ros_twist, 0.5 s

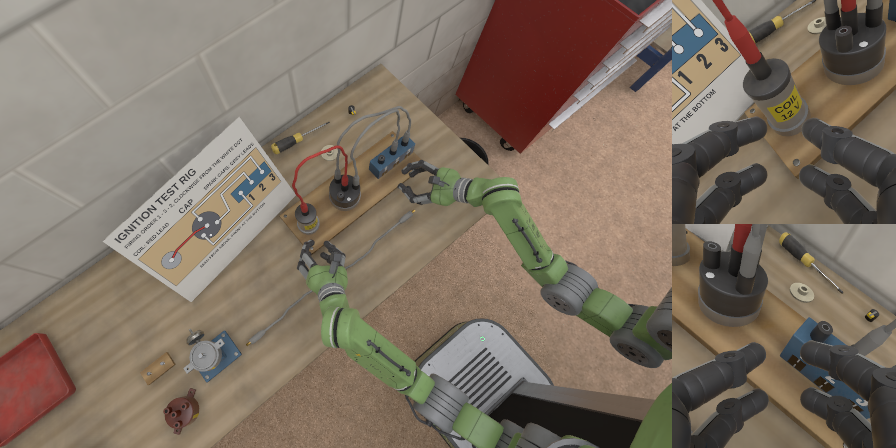R 677 -65 122, 78 30 -56, 55 -76 35, 23, tips 18 -19 146, 18 19 146, -18 19 146, -18 -19 146. L 673 242 130, 76 -31 -57, -56 -75 -36, 23, tips 19 19 146, 18 -19 146, -18 -19 146, -18 19 147. Base. Camera 436 348 1099, 26 -18 -95, -62 -78 -2

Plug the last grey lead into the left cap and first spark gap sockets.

right_twist: {linear: {x: -0.041, y: 0.034, z: -0.020}, angular: {x: -0.42, y: 0.40, z: 0.43}}
right_gripper: {position: 0.023}
right_thumb: {thumb_x: 0.000, thumb_y: 0.000, thumb_z: 0.000}
right_index: {index_x: 0.000, index_y: 0.000, index_z: 0.000}
right_middle: {middle_x: 0.000, middle_y: 0.000, middle_z: 0.000}
right_ring: {ring_x: 0.000, ring_y: 0.000, ring_z: 0.000}
left_twist: {linear: {x: -0.038, y: 0.159, z: -0.021}, angular: {x: 0.40, y: 0.42, z: -0.40}}
left_gripper: {position: 0.023}
left_thumb: {thumb_x: 0.000, thumb_y: 0.000, thumb_z: 0.000}
left_index: {index_x: 0.000, index_y: 0.000, index_z: 0.000}
left_middle: {middle_x: 0.000, middle_y: 0.000, middle_z: 0.000}
left_ring: {ring_x: 0.000, ring_y: 0.000, ring_z: 0.000}
cmd_vel: {linear: {x: 0.000, y: 0.000}, angular: {z: 0.000}}
